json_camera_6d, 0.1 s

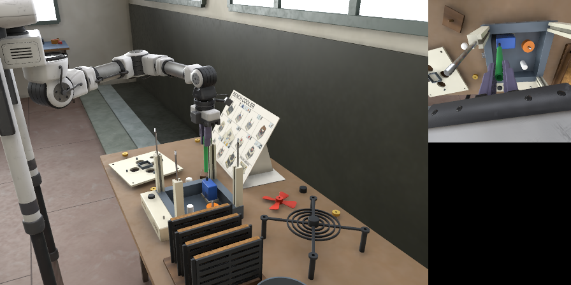R -29 -3 1282, 1 92 39, 57 32 -76, 12. Base. Camera 725, -2 -92 -40
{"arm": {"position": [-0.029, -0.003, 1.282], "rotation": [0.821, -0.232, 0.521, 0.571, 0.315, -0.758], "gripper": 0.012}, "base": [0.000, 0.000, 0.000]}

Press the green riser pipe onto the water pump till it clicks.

{"arm": {"position": [-0.029, -0.002, 1.282], "rotation": [0.821, -0.231, 0.522, 0.571, 0.316, -0.758], "gripper": 0.000}, "base": [0.000, 0.000, 0.000]}
